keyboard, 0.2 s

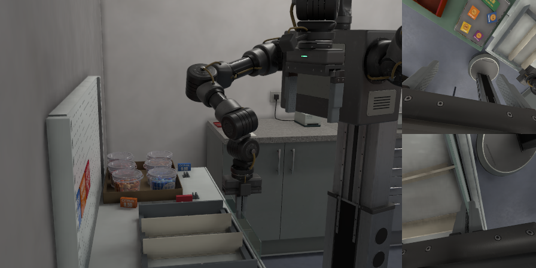R 125 524 1190, 0 100 0, 99 0 17, 3. L 216 140 814, 0 100 0, -47 0 88, 110. Base. Camera 610, 0 22 97, 100 -1 0

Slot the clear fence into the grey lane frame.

R> d1 f15 x3
